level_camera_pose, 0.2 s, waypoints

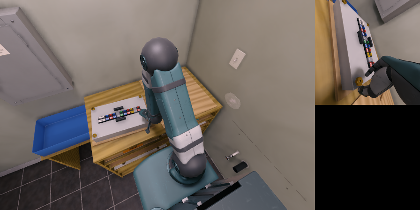R -66 755 443, 20 95 25, -78 0 63, 20, tips 15 22 125, 15 71 126, 6 44 74. Base. Head -24 54. Camera 870, 0 81 59, 100 0 0
R483689361520595525422500563020t500500500i500500500m500500500 B500500500 E500500

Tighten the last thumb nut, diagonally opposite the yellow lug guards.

hold
